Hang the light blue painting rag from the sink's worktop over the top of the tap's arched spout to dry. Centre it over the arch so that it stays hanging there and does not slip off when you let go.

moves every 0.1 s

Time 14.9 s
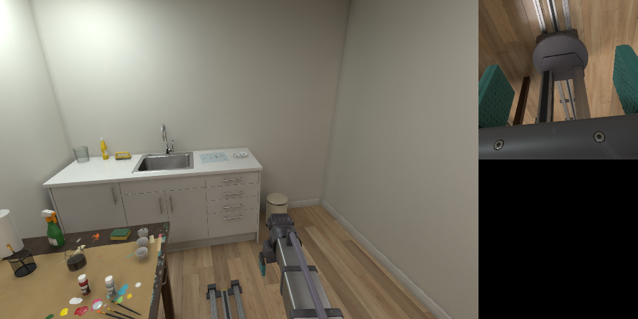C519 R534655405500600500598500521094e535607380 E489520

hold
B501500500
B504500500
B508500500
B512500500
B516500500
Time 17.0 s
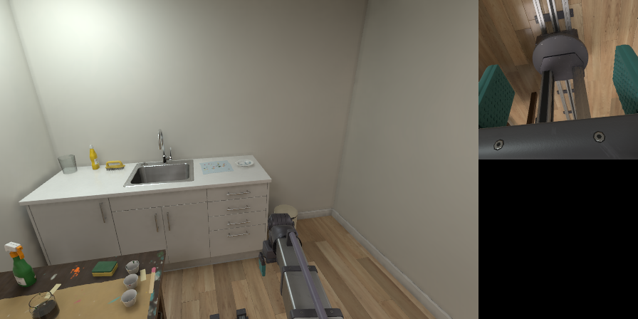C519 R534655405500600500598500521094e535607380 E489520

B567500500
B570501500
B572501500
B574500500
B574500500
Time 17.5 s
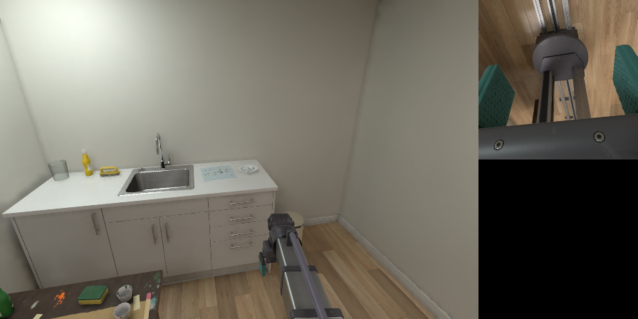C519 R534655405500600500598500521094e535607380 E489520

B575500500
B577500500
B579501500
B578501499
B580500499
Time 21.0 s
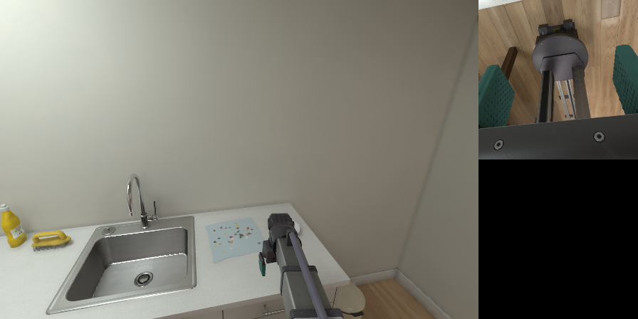C519 R534656405500600500598500521094e535607379 E489520

hold
hold
hold
E505501
E525506
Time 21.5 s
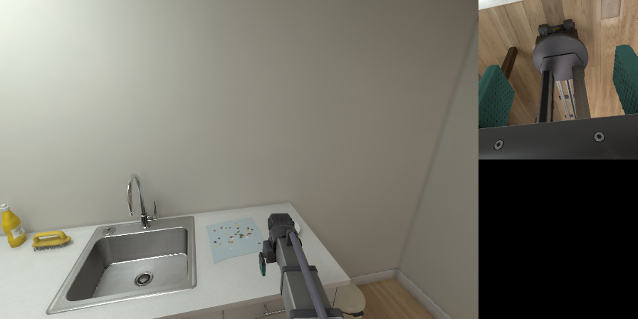C519 R534655405500600500598500521094e535607380 E489520

E557513
E592520
E619526
E630529
E625528
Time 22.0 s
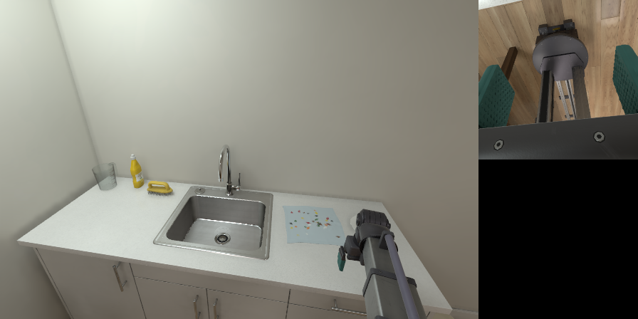C525 R608653374500600500597500476094e598605351 E515526

E603523
E567515
hold
hold
hold
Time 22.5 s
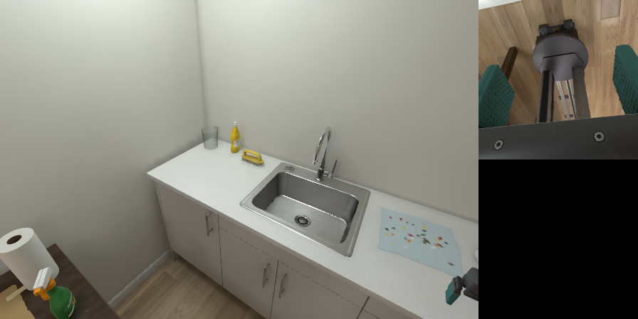C530 R653652328500600500582500443094e636603310 E536531

hold
hold
hold
R505500510500500500460
R511500521500499500460
R518500536500498500460
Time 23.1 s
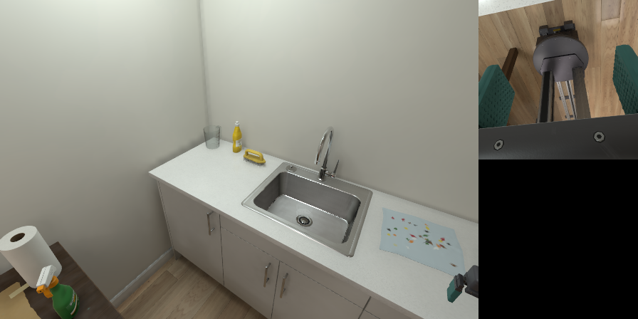C530 R656652331500600500582500443094e638603313 E536531

R522500546500498500500
R523500553500498500464
R523500553500498500500
R521500553
R520500553501498500500
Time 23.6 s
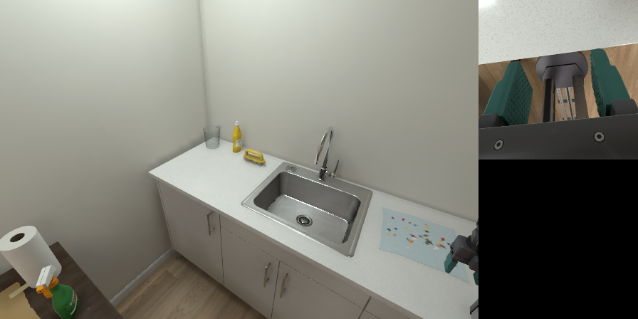C530 R666652356500600499584500446052e650603337 E536531

R518500554501498500500
R517500555501498500500
R516500555500498499500
R515500553500498499500
R512500545500498500500
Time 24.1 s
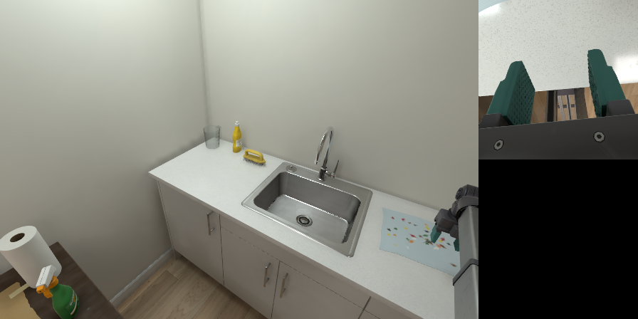C530 R674652383500600499586499449052e659603364 E536531

R509500533
R504500518501499500500
hold
hold
hold
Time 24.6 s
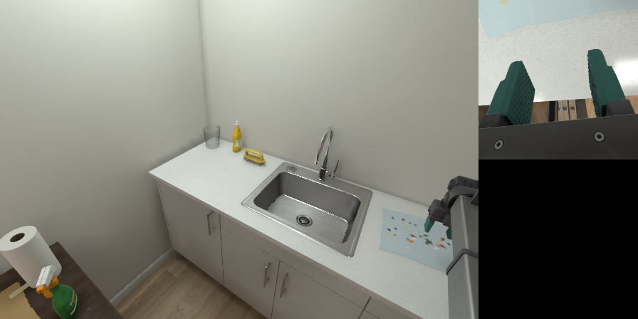C530 R676652392500600500587500450052e661603372 E536531

hold
R500502500
R500506500e500506500
R500514500e500513500
R500521500e500520500
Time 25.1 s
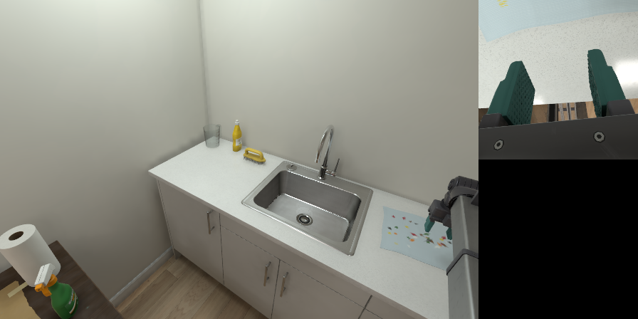C530 R676652392500600500587500450052e661602372 E536531

R500528500e500524500
R500532500e500525500
R500530500e500524500
R500531500e500524500
R500531500e500524500
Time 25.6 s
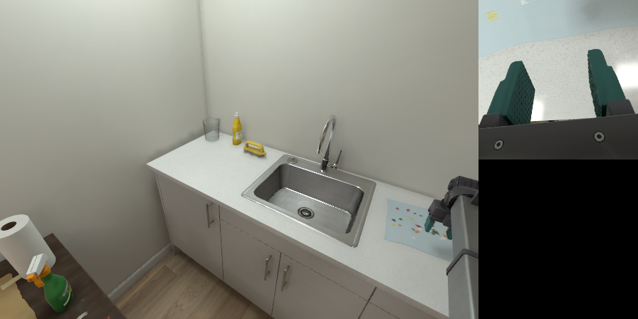C530 R676652392500600500587500450052e661602372 E536531

R500531500e500524500
R500530500e500524500
R500531500e500524500
R500531500e500524500
R500529500e500524500
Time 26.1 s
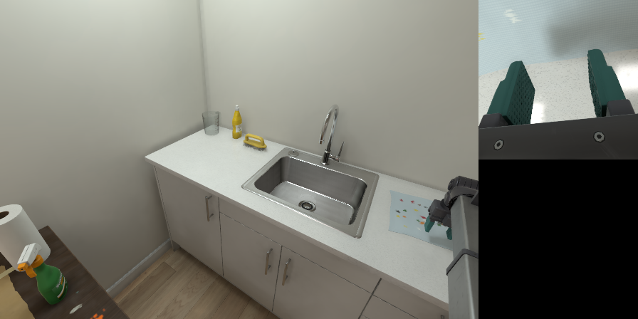C530 R676652392500600500587500450052e661602372 E536531

R500524500e500524500
R500516500e500516500
hold
hold
hold
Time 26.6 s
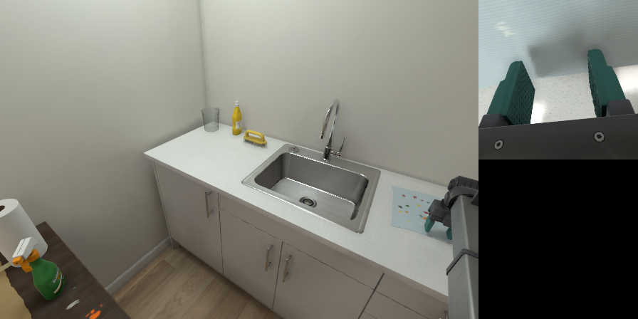C530 R676652392500600500587500450052e661603372 E536531

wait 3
R500501500
R500502500
R500504500
R500504500
R500505500
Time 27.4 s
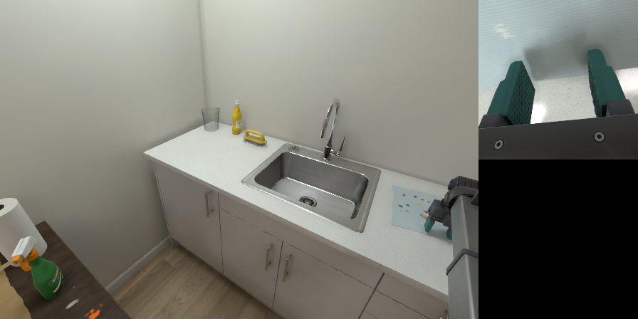C530 R676652392500600500587500450052e661603372 E536531

R500505500
R500505500
R500504500
R500503500
R500503500
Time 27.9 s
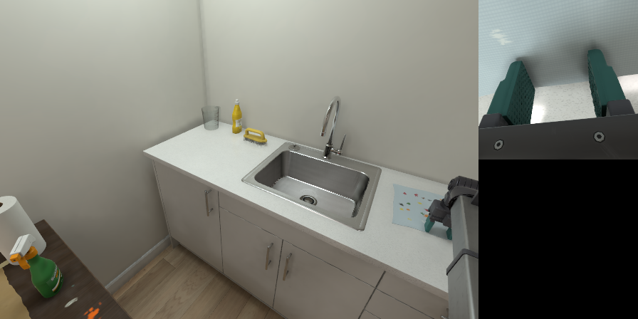C530 R676652392500600500587500450052e661603372 E536531

hold
R500501500
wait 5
R500500500500500500460
R500500500500500500490
R500500500500500500490
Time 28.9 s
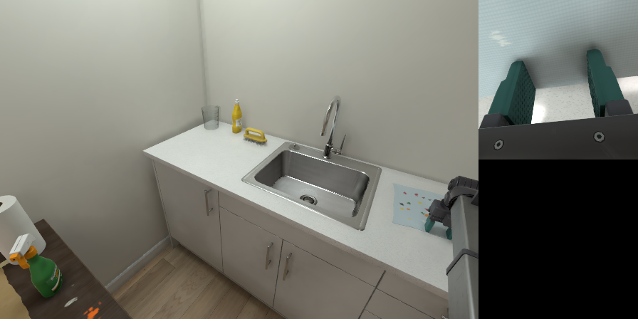C530 R676652392500600500587500450046e661603372 E536531

R500500500500500500490
R500500500500500500490
R500500500500500500490
R500500500500500500490
R500500500500500500490
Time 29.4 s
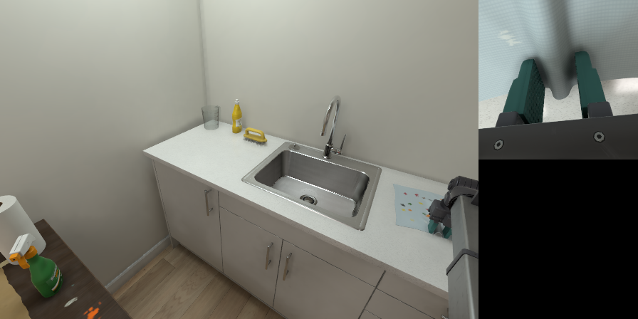C530 R676652392500600500587500450032e661603372 E536531

R500500500500500500490
R500500500500500500490
R500500500500500500490
R500500500500500500490
R500500500500500500490
R500500500500500500490
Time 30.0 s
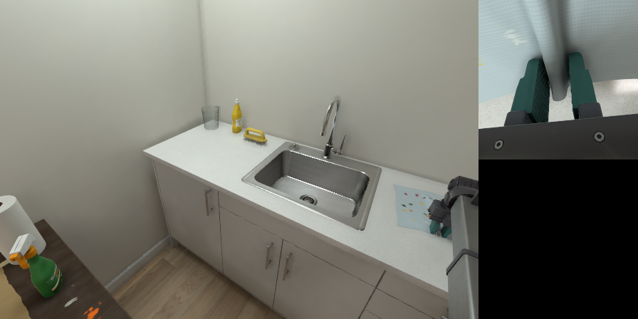C530 R676652392500600500587500450018e661603372 E536531

hold
R500500500500500500493
hold
hold
hold
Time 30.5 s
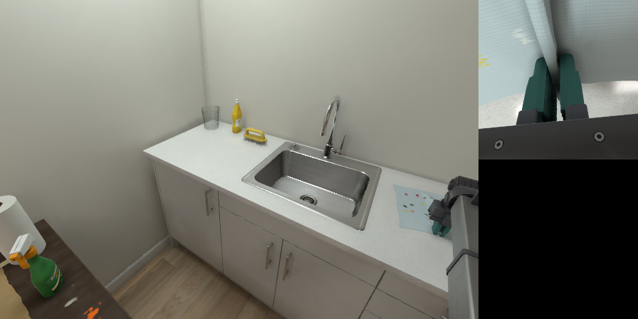C530 R676652392500600500587500450008e661603372 E536531

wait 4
R500498501
R500494501e500494500
R500489500e500489500
R500485499e500485499
R500481500e500481499
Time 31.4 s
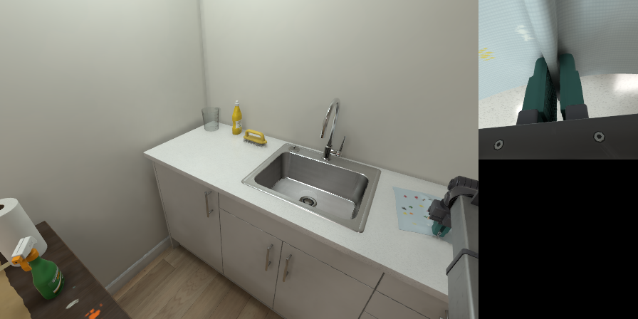C530 R676652392500600500587500450008e661603372 E536531

R500477500e500478500
R500473500e500476500
R500470500e500475500
R500470500e500476500
R500469500e500476500
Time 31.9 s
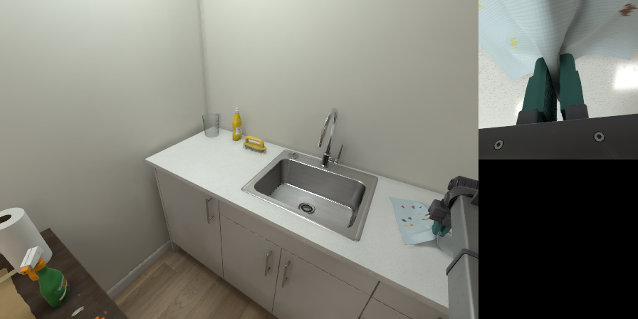C530 R676652392500600500587500450008e661603372 E536531

R500469500e500476500
R500469500e500476500
R500470500e500476500
R500470500e500476500
R500468500e500476500
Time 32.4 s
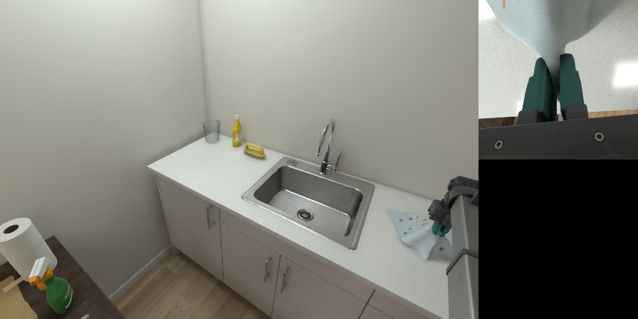C530 R676652392500600500587500450008e661603372 E536531

R500470500e500476500
R500470500e500476500
R500470500e500476500
R500469500e500476500
R500469500e500476500
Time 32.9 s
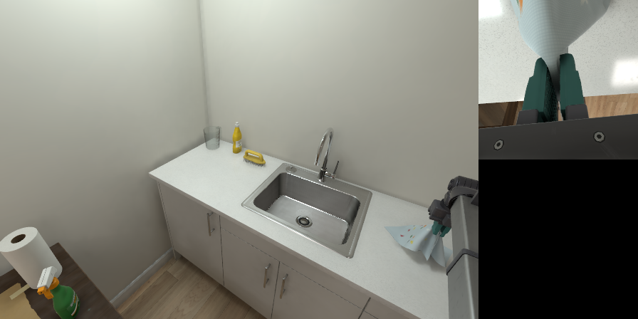C530 R676652392500600500587500450008e661603372 E536531

R500469500e500476500
R500470500e500476500
R500470500e500476500
R500469500e500476500
R500469500e500476500
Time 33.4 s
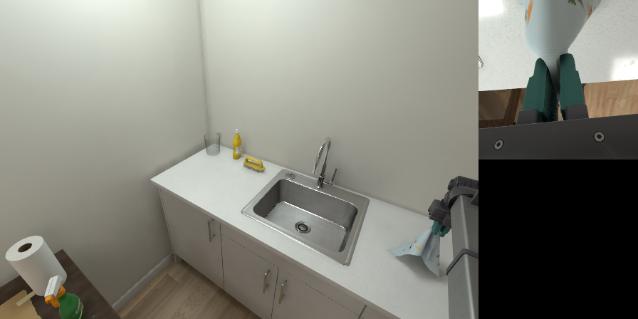C530 R676652392500600500587500450008e661603372 E536531

R500469500e500476500
R500470500e500476500
R500469500e500476500
R500469500e500476500
R500469500e500476500
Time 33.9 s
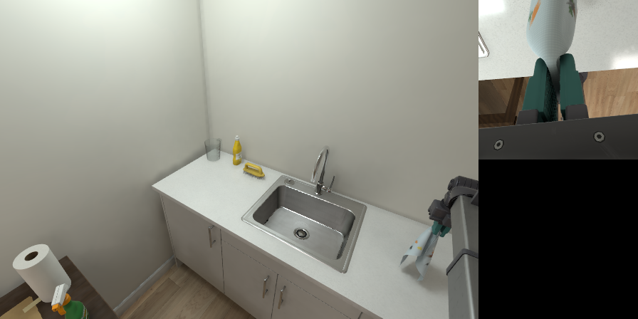C530 R676652392500600500587500450008e661603372 E536531

R500469500e500476500
R500471500e500476500
R500474500e500476500
R500479500e500479500
R500485500e500485500
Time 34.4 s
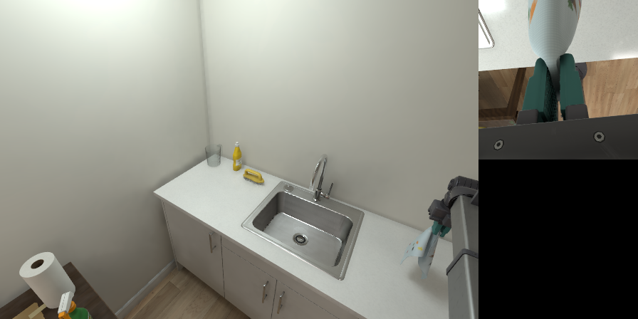C530 R676652392500600500587500450008e661603372 E536531

R500492500e500492500
hold
hold
hold
hold
